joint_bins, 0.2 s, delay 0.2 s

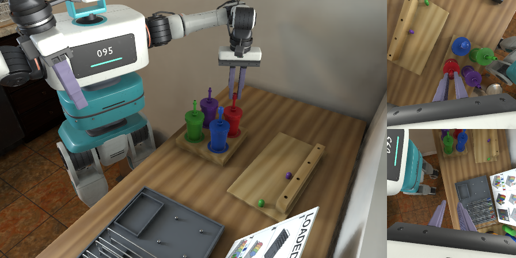R joints 137 44 -97 102 -46 99 -26, 359 -156 1228, 0 18 -98, 100 -1 0, 36. L joints 108 78 -90 120 -77 104 5, 352 354 1048, 0 0 -100, -63 -78 0, 17. Torso joints 383. Base. Camera 956 -281 1578, -63 47 -62, 60 80 1

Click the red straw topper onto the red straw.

128 128 128 128 128 128 128 72 128 128 128 128 128 128 128 79 128 128 128 128
